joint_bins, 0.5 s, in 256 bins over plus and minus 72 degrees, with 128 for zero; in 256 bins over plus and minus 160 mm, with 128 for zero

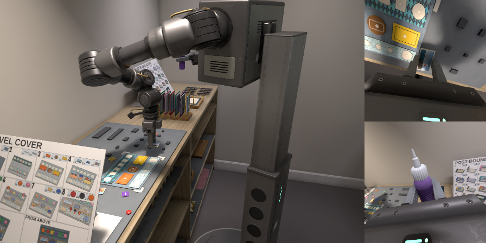R joints 42 72 -71 123 13 -13 -115, 555 -279 1215, 81 57 -14, 57 -82 0, 32. L joints 70 29 -111 118 -70 -30 24, 351 198 930, 1 0 -100, 45 -89 0, 33. Torso joints 931. Base. Camera -383 982 1467, 54 -75 -38, -81 -59 0

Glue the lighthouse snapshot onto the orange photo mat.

128 128 128 128 128 128 128 0 123 163 130 135 138 125 172 70 128 128 128 128
